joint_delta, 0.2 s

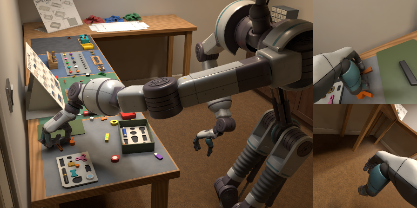R joints 11 63 -86 110 -23 -82 160, 75 -415 515, 0 -1 -100, 50 -86 1, 60, tips 21 18 153, 30 98 155, 6 98 154. L joints 97 0 -100 57 45 -73 92, 881 -143 851, 0 2 -100, -93 -36 -1, 9, tips 24 -37 133, 26 -79 135, 9 -54 93. Torso joints 501. Base. Camera 806 1131 1676, -24 -86 -45, -97 26 2

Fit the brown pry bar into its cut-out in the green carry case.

R500500500499500501500501t501500500i500500500m500500500 L498498499496498503501501t500500500i500501500m500500501 B500500500
